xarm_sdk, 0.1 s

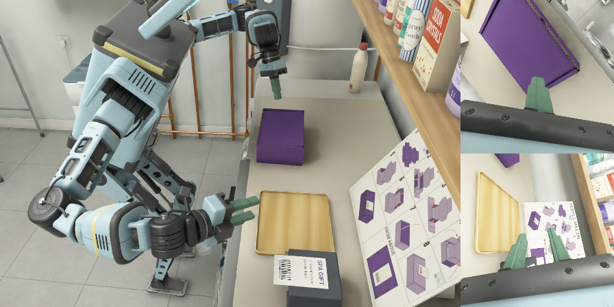R 437 -515 1021, 76 62 -21, 22 6 97, 36. L 492 49 1006, 23 -34 -91, -48 77 -41, 0. Base. Camera 473 -1098 1631, -11 79 -61, 99 11 -3
right.set_servo_cartesian([436.5, -514.5, 1021.4, 101.9, -5.3, 128.1])
right.set_gripper_position(280)
left.set_servo_cartesian([492.4, 49.0, 1006.2, -155.6, 1.0, -147.7])
left.set_gripper_position(0)
base.move(0.0, 0.0, 0.0)

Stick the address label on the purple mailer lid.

right.set_servo_cartesian([432.2, -576.0, 1020.6, 102.7, -2.5, 122.6])
left.set_servo_cartesian([492.4, 48.9, 1006.1, -155.7, 1.1, -147.7])
left.set_gripper_position(2)
base.move(-0.1, 0.1, 0.0)
